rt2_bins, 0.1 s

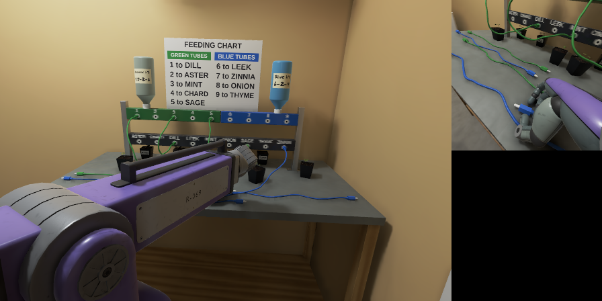R 563 92 -2, -33 30 -90, 77 64 -7, 8, tips 17 28 104, 18 67 105, 6 36 87, -8 31 79, -18 32 70. Base. Camera -89 -281 402, 87 40 -28, 42 -91 3

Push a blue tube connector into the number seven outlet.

0 128 128 128 128 128 128 251 128 128 128 128 128 128 128 128 128 128 128 128 128 128 128 128 128 128
